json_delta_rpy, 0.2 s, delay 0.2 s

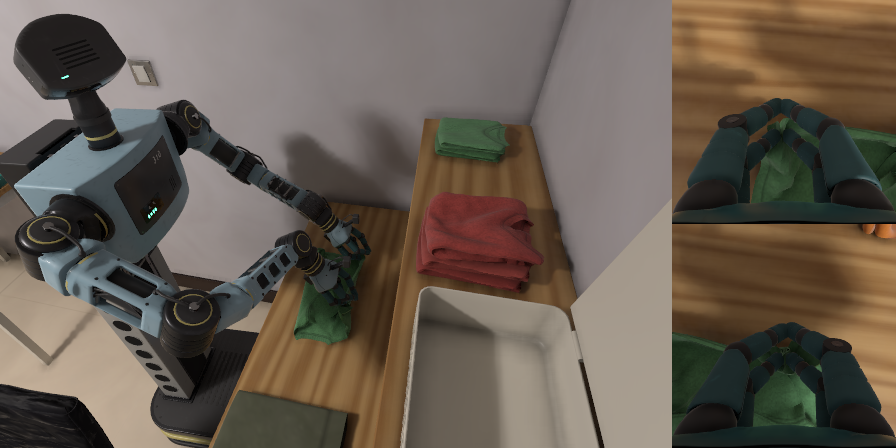R 557 -7 103, 57 3 -82, 5 -100 0, 0, tips 18 -1 131, 19 8 133, -19 9 132, -19 -7 133. L 572 187 65, 67 -6 -74, -6 -100 3, 0, tips 19 2 131, 19 -7 133, -19 -11 131, -19 5 132. Base. Camera 661 -608 921, -15 72 -67, 99 16 -5

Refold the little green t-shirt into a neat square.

{"right": {"position": {"x": -14.3, "y": -1.0, "z": -9.8}, "rotation": {"roll": 0.1, "pitch": -0.1, "yaw": -2.6}}, "left": {"position": {"x": -6.5, "y": 0.1, "z": -2.9}, "rotation": {"roll": -0.3, "pitch": -1.5, "yaw": 0.4}}}
